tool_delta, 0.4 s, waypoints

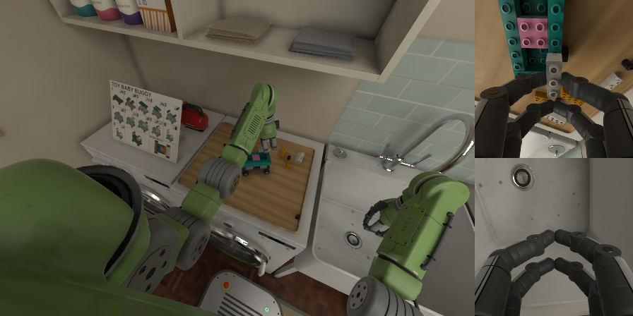R 480 619 203, 0 100 0, -50 0 -87, 0, tips 18 -5 146, 18 8 146, -18 7 145, -18 -6 145. L 144 565 526, 21 98 0, -10 2 99, 9, tips 19 12 145, 18 -13 146, -18 -4 145, -18 5 145. Base. Camera 684, 1 77 63, 100 -1 0

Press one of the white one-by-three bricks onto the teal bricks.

R500500500t500502499i500496498m500497500r500504499 L501500507500500500491t500472484i500539475m500536473r500464473 B500500500
